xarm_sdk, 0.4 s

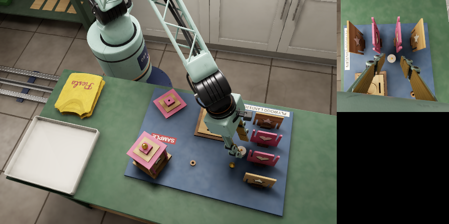R 746 -504 98, 32 -6 -94, -18 -98 0, 59. Camera 733 -916 1103, -25 42 -87, 95 29 -13
arm.set_servo_cartesian([746.1, -504.1, 97.6, -180.0, -19.3, -10.4])
arm.set_gripper_position(283)

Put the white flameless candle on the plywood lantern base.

arm.set_servo_cartesian([751.2, -501.6, 93.0, -180.0, -19.8, -8.7])
